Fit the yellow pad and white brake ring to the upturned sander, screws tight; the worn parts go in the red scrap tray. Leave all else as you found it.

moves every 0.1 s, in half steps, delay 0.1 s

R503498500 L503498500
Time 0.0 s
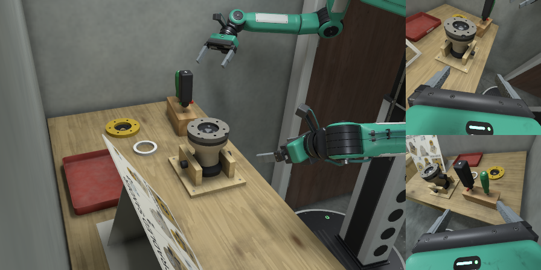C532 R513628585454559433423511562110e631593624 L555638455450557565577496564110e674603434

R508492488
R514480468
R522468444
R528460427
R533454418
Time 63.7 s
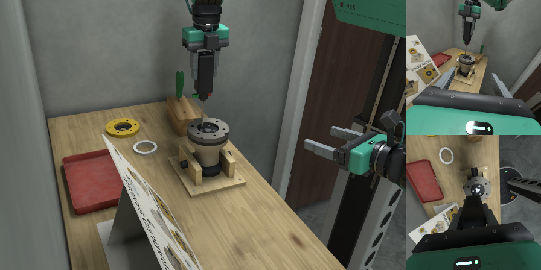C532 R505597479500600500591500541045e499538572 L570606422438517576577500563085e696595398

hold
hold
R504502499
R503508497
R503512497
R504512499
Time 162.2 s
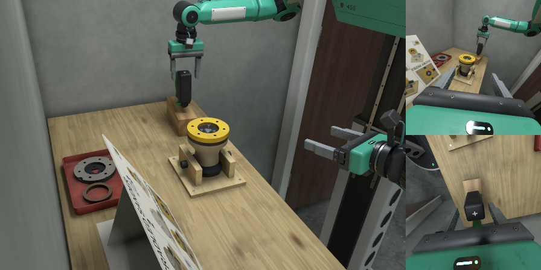C532 R490632549500600501405500468072e575572587 L570606422438517576577500563085e696595398

R503538500
R503522500
hold
hold
R501496499500500500460
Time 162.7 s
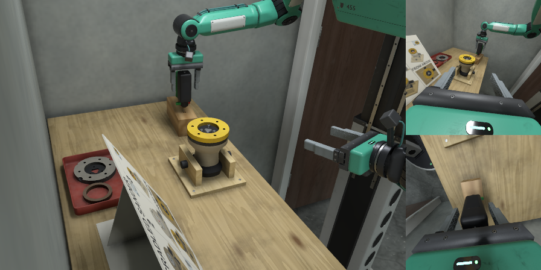C532 R491639549499600501405500468072e576573585 L570606422438517576577500563085e696595398

R501498499500500500460
R503498500500500500460
R503498500500500500460
R503498500500500500490
R503498500500500500490
R503498500500500500490
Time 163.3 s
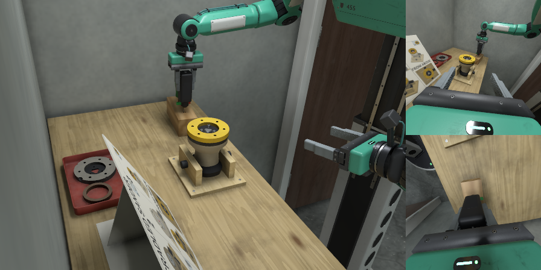C532 R491639549499600501405500468042e576573585 L570606422438517576577500563085e696595398

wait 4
R501474499 L484498518500500500507
R501450499e492484515 L465498538
R500432500 L444498557
R501426499 L434500570
R500424494 L427498577
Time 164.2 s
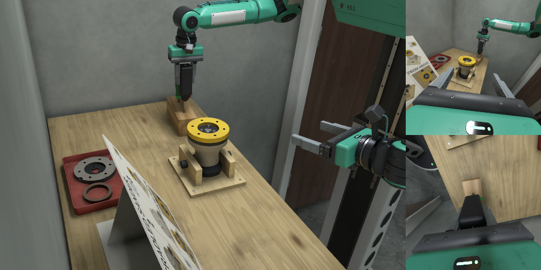C532 R491629549499600501405500468042e575570588 L561606431438517576577500563092e686600402

R496428487 L427498577
R486432464500496500500 L427498577e426522550
R475434438500492500500 L427500577
R473438418500488500500e406478508 L427498574
R481442406500486500500e395458516 L431498570
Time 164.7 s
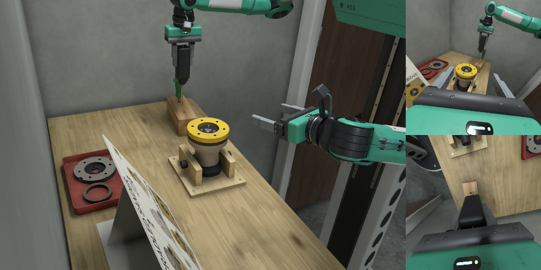C532 R487611540499600501407500464042e562568589 L541607452438517576577500563092e666606414

R495446401500484500500e392442519 L446498556
R509450398500484500500e396448506 L463498540
R525454398499486499500e397442501 L484498521
R536456398499486499500e403454489
R547460401499486499500e402450482
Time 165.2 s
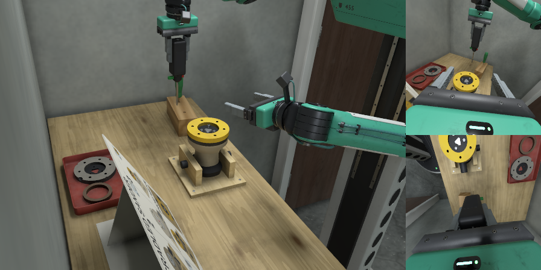C532 R486600517500600501412500453042e539556591 L530607463438517576577500563092e657606420

R554464406497486500500e405450474
R563470412497486500500
R570474413499484499500
R577480415499486499500e440532433
R576486421499486499500e446536430
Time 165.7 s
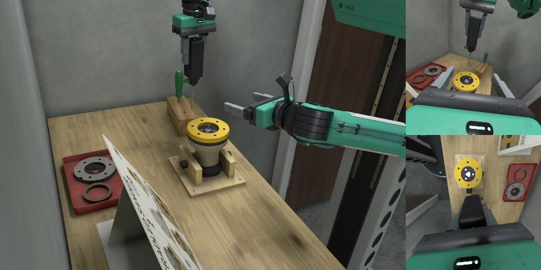C532 R499592493499600501418500442042e517550582 L530607463438517576577500564092e657607420

R567498437499490499500e463536439
R554510455e483538456
R535524476499498499500e502530479
R517530489
R506522497
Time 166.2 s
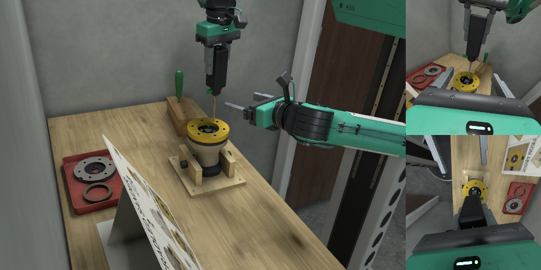C532 R514595479500600501423501436042e510559569 L530607463438517576577500563092e657606420

hold
hold
hold
hold
L492506515
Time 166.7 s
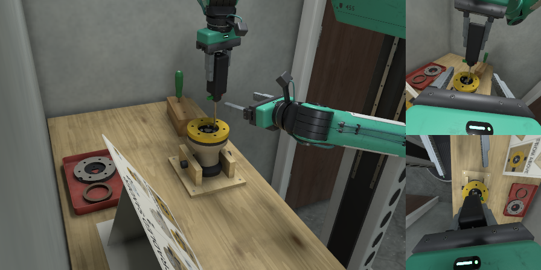C532 R514597478500600501423501436042e510560569 L530607463438517576577500563092e657606420

L479512530499498501500
L466516545
L459514552
L457510554
R504496499 L460502551
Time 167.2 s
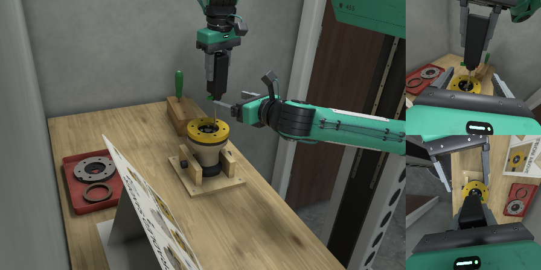C532 R514597479500600501423501436042e510560569 L521610474437517576577500564092e648606427

L469500543
L478498532
L489498518
L497498506
hold
